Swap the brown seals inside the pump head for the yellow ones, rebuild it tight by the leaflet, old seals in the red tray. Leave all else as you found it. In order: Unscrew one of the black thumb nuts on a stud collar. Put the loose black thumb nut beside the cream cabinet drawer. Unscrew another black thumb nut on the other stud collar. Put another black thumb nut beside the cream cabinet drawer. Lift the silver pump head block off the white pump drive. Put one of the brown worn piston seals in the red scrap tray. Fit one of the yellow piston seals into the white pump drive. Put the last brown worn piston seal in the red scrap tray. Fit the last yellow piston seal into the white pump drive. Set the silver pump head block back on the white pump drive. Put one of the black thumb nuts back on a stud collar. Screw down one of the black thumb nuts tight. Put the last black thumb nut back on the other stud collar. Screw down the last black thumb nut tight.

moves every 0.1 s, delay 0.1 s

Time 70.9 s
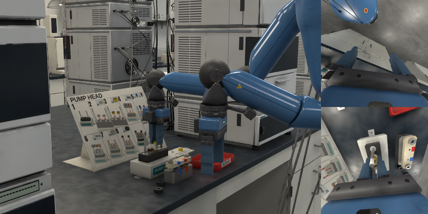C510 R498600625500600500578500438019e577539612 L534582504500600500464500407094e611548504

hold
R500500500
hold
hold
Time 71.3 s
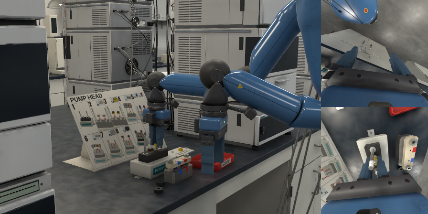C510 R498600625500600500578500438019e577539612 L534582503500600500464500407094e611548504

R500503500
R500506500
R500507500
R500506500500500500513
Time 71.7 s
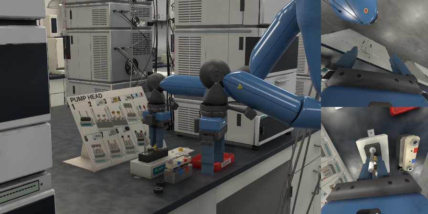C510 R498602625500600500578500438019e576539612 L534582503500600500464500407094e611548504

hold
R500501500
hold
hold
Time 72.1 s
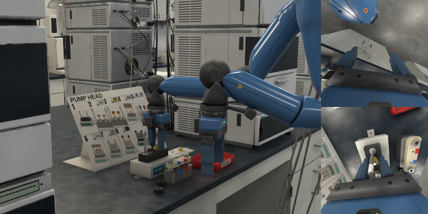C510 R498604625500600500578500438032e576538612 L534582503500600500464500407094e611548504

hold
R500488500
R500477500
R498477497
R495483493
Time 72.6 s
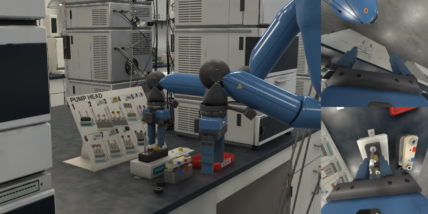C510 R498600625500600500578500438032e577539612 L534582504500600500464500407094e611548504

R489491486
R485499482
R489509486
R494517493
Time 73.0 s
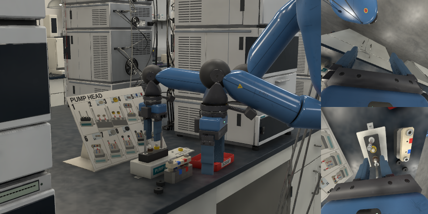C510 R493595620500600500578500438032e573536610 L534582503500600500464500407094e611548504

R498520498
R500518500
R501511500
hold
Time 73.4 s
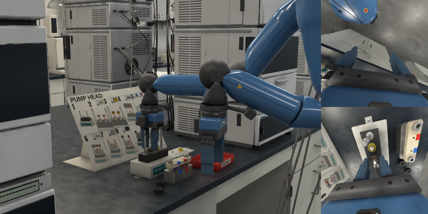C510 R492602618500600500578500437032e571535610 L534582503500600500464500407094e611548504

hold
R500500500500500500468
R500500500
hold
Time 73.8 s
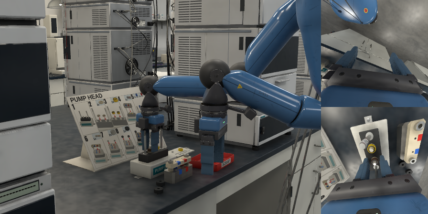C510 R492604618500600500578500438032e571535610 L534582503500600500464500407094e611548504

hold
hold
hold
hold
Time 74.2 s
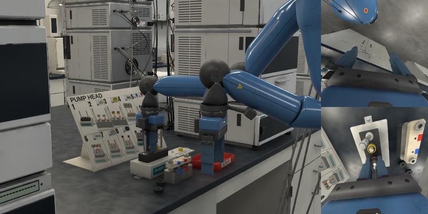C510 R492603618500600500578500438019e571535610 L534582503500600500464500407094e611548504

hold
R500489500
R500479500
R502478498
R506482496
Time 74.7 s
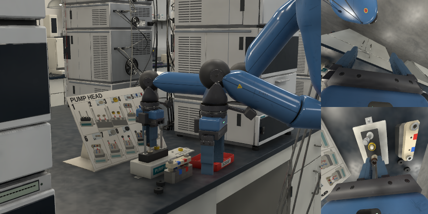C510 R492598618500600500578500437019e571535609 L534582503500600500464500407094e611548504

R516490490
R525496486500502500500
R536503490500511499500
R543509498500521499500
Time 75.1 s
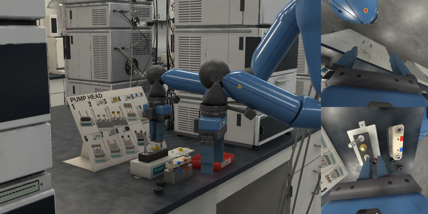C510 R500594613499600500576501435019e578540608 L534582503500600500464500407094e611548504

R544513511500531500500
R541516521500538500500
R540517524500540499500
R539517525500541499500
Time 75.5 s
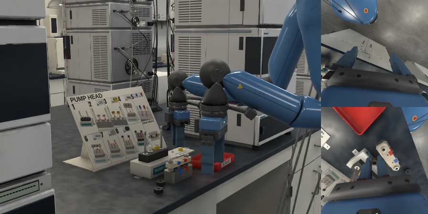C510 R519600619500600500535500406019e596547607 L534582503500600500464500407094e611548504

R539516525500541500500
R539516524500541500500
R539516524500540500500
R537515523501537500500
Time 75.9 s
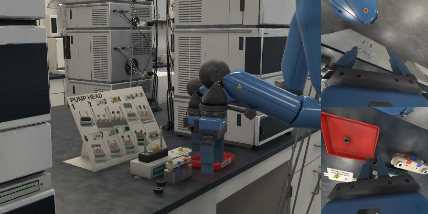C510 R536607630500600499473499404019e611551607 L534582503500600500464500407094e611548504

R529512517501529500500
R519508511500520500500
R509504506500510499500
hold
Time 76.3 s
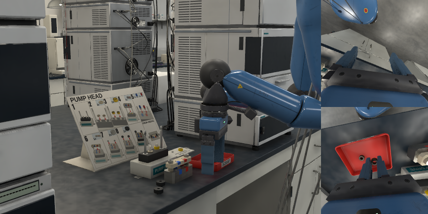C510 R547612636499600500440499420019e621552605 L534582504500600500464500407094e611548504

R500499500500500500500
hold
R500500500
R500501500
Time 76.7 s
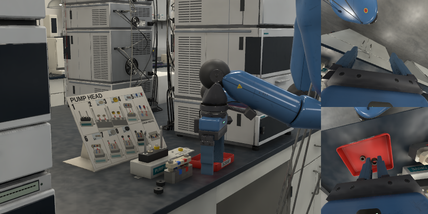C510 R548612637500600500438500422019e621552605 L534582503500600500464500407094e611548504

R501507501
R502514502
R502520502
R501521502
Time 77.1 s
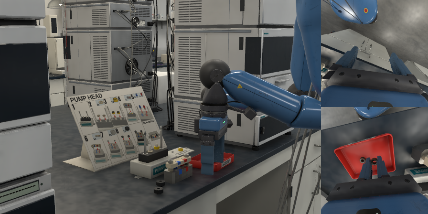C510 R548616637500600500438500422019e621552605 L534582503500600500464500407094e611548504

R500516501
R500511500500500500510
hold
hold
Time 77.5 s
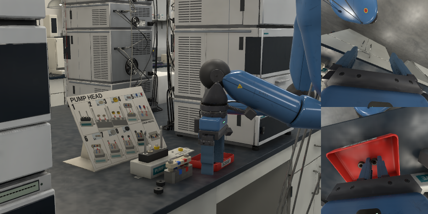C510 R548623638500600500438500422019e620552605 L534582504500600500464500407094e611548504

hold
hold
R500500500
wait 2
R500490500
R499480502501501500519
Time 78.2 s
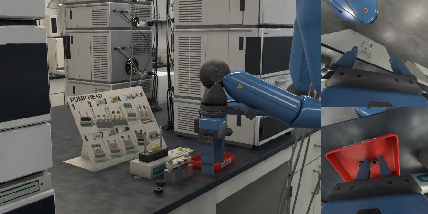C510 R548623638500600500438500422029e620552605 L534582503500600500464500407094e611548504

R494475512501507500500
R487476523500513500500
R480485533499519500500
R477496539500522500500
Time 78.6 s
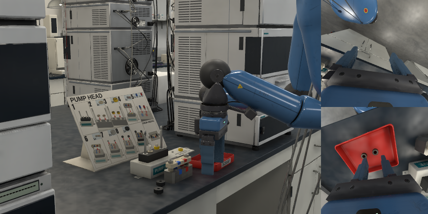C510 R546613643500600500430500429046e617551607 L534582503500600500464500407094e611548504

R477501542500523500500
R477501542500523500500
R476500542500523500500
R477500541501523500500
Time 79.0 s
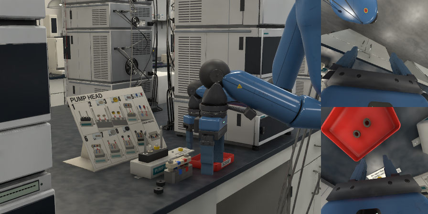C510 R535613661500600499410500457048e602548618 L534582504500600500464500407094e611548504

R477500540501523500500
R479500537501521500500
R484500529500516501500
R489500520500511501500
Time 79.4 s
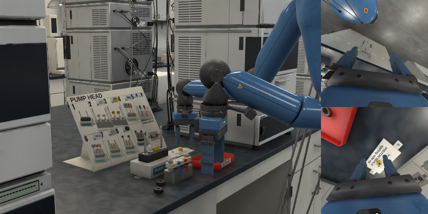C510 R525613678500600500401500490048e588540631 L534582503500600500464500407094e611548504

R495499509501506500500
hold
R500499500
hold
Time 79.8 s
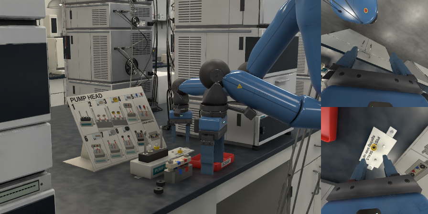C510 R523613684500600500400500501048e584537635 L534582504500600500464500407094e611548504

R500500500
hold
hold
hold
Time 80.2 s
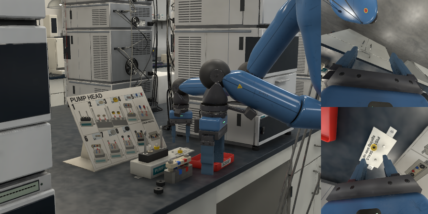C510 R522613684500600500400500501048e584537635 L534582503500600500464500407094e611548504

R500500497500491500500
R499500495500481500500
R499500492500471500500
R499500489500463500500
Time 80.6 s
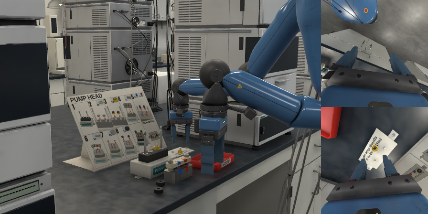C510 R522613683500600500401500487048e584537635 L534582503500600500464500407094e611548504

R499500488500460500500
R499499489500462500500
R500499492500470500500
R500500494500480500500
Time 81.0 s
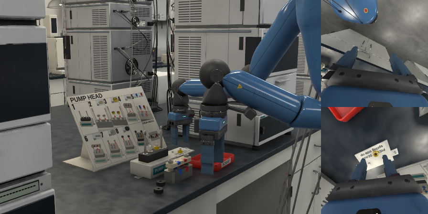C510 R522613678500600500424500435048e585539632 L534582503500600500464500407094e611548504

R499500497500490500500
hold
hold
hold
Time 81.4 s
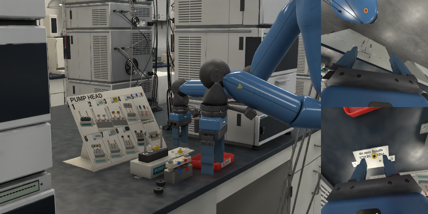C510 R522613676500600500438500422048e586539631 L534582503500600500464500407094e611548504

hold
R500506500500500500486
R500513500
R500515500
R500515501
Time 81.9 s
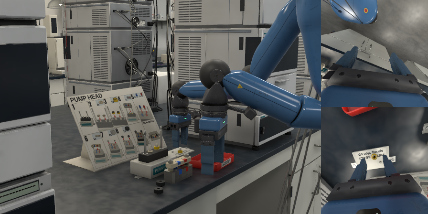C510 R522616676500600500438500422048e585539631 L534582503500600500464500407094e611548504

R501514500
R501511500
R500505500
hold
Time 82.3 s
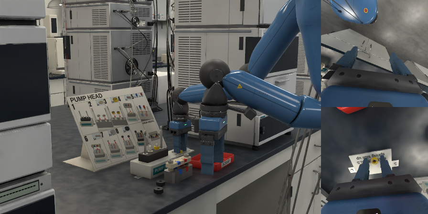C510 R522622677500600500438500422034e583538632 L534582504500600500464500407094e611548504

hold
R500500500500500500466
hold
hold
hold
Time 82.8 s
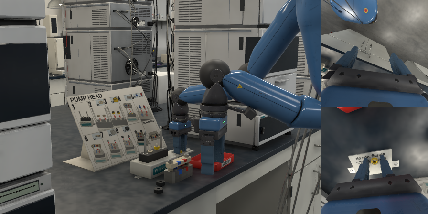C510 R522622677500600500438500422032e583537633 L534582503500600500464500407094e611548504

hold
hold
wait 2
R500489499
R499476498500499500500
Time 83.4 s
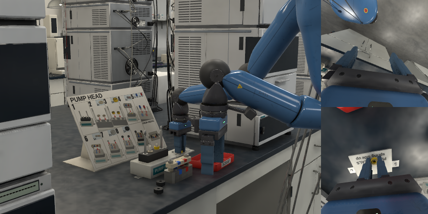C510 R522622677500600500438500422019e583537633 L534582503500600500464500407094e611548504

R492469489499491500500
R483467479499481499500
R475474469500472499500
R469482463500466500500
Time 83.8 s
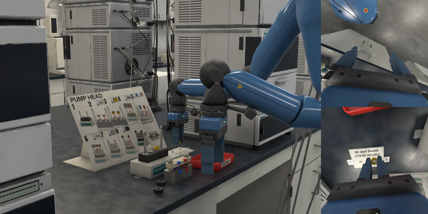C510 R519612673499600500446500416019e584539629 L534582504500600500464500407094e611548504

R468487461500464500500
R468487461500464500500
R468487461500464500500
R469487462499465500500
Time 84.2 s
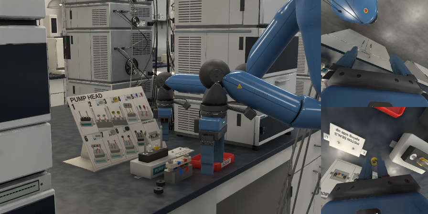C510 R504603655500600501501501400019e577537624 L534582503500600500464500407094e611548504

R468486462499465500500
R469486461500464500500
R473487459500465500500
R480488457500469501500
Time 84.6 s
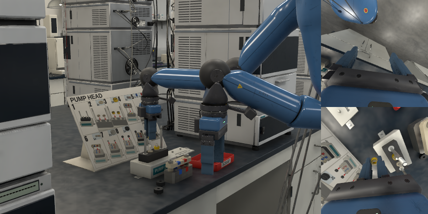C510 R492598640500600500547500412019e567531618 L534582504500600500464500407094e611548504

R499492460500480501500
R517496466499491500500
R520502477499497500500
R513506488
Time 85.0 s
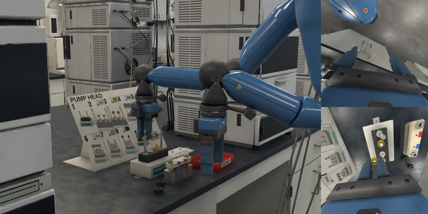C510 R488594621500600500578500437019e568533611 L534582503500600500464500407094e611548504

R506509496
R501511500
R499512500
R500511500
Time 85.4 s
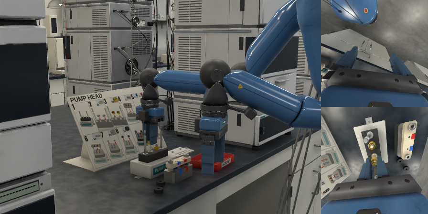C510 R492597618500600500578500438019e571535609 L534582504500600500464500407094e611548504

hold
R500502500
hold
hold
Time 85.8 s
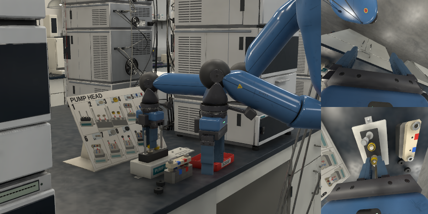C510 R492600618500600500578500438019e571535609 L534582503500600500464500407094e611548504

R500503500
R500506500
R500507500
R500506500500500500513
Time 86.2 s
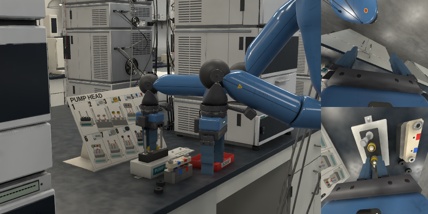C510 R492602618500600500578500437019e571535609 L534582503500600500464500407094e611548504

R500504500
hold
hold
hold
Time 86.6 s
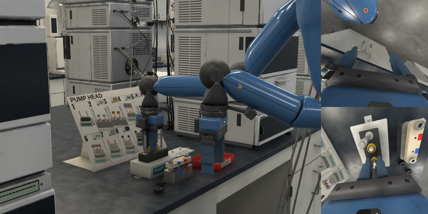C510 R492604617500600500578500437023e571535609 L534582503500600500464500407094e611548504

hold
hold
hold
R501487500
R501476500
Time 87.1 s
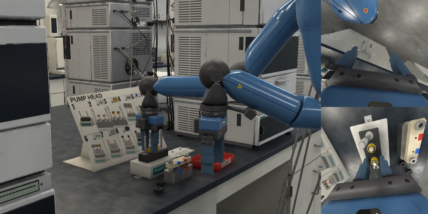C510 R492604618500600500578500437032e571535609 L534582503500600500464500407094e611548504

R504478498
R511486494500500499536
R523498487
R534508481
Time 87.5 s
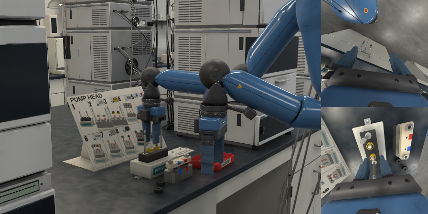C510 R493596617500600500578500437032e574537609 L534582503500600500464500407094e611548504

R542514477
R543514476
R535512480
R524508486
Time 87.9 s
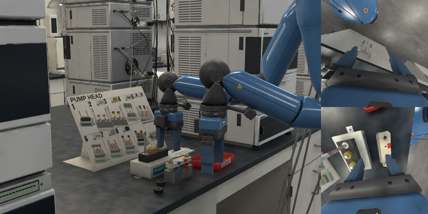C510 R511600607500600500578500437068e591546605 L534582503500600500464500407094e611548504

R512505493
hold
hold
hold
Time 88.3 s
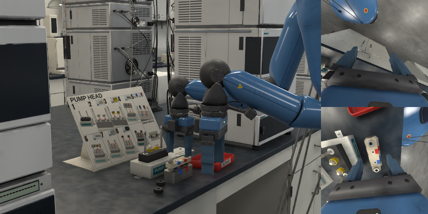C510 R517602603500600500578500437068e597548604 L534582503500600500464500407094e611548504

hold
hold
hold
R500509500
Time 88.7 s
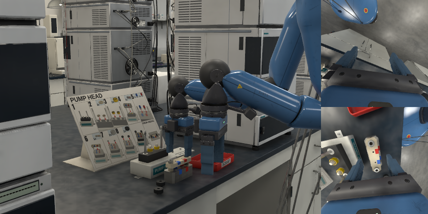C510 R517602603500600500578500437068e597548604 L534582503500600500464500407094e611548504

R500520500
R500528500
R500531500500501501500
R500527500
